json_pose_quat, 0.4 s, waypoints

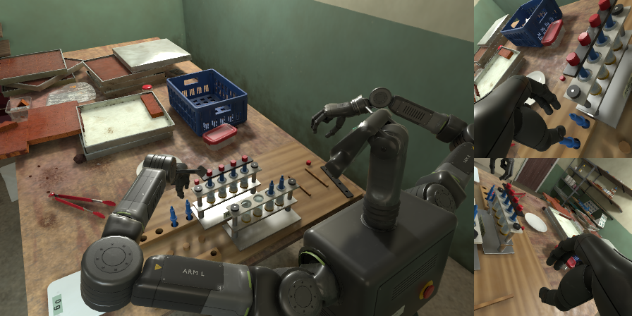R 501 -293 271, 23 25 -94, 63 70 34, 35, tips 15 21 125, 23 72 125, 6 72 125, -10 40 66, -21 39 60. L 560 242 199, 4 -4 -100, -83 56 -5, 25, tips 15 -27 124, 24 -67 125, 6 -67 125, -10 -40 66, -21 -39 60. Base. Camera -122 467 886, 66 -42 -62, -53 -85 1
{"right": {"position": [0.501, -0.293, 0.271], "rotation": [0.062, 0.353, 0.919, 0.161], "gripper": 0.035, "thumb": [0.015, 0.021, 0.125], "index": [0.023, 0.072, 0.125], "middle": [0.006, 0.072, 0.125], "ring": [-0.010, 0.040, 0.066], "little": [-0.021, 0.039, 0.060]}, "left": {"position": [0.560, 0.242, 0.199], "rotation": [0.006, -0.470, 0.882, -0.026], "gripper": 0.025, "thumb": [0.015, -0.027, 0.124], "index": [0.024, -0.067, 0.125], "middle": [0.006, -0.067, 0.125], "ring": [-0.010, -0.040, 0.066], "little": [-0.021, -0.039, 0.060]}, "base": [0.000, 0.000, 0.000]}

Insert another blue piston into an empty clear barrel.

{"right": {"position": [0.501, -0.294, 0.271], "thumb": [0.014, 0.021, 0.125], "middle": [0.007, 0.073, 0.125], "ring": [-0.010, 0.040, 0.067], "little": [-0.021, 0.039, 0.059]}, "left": {"position": [0.580, 0.283, 0.123], "rotation": [0.012, -0.467, 0.884, -0.022], "gripper": 0.024, "index": [0.024, -0.067, 0.126], "ring": [-0.010, -0.040, 0.065], "little": [-0.021, -0.039, 0.059]}, "base": [0.000, -0.001, -0.001]}
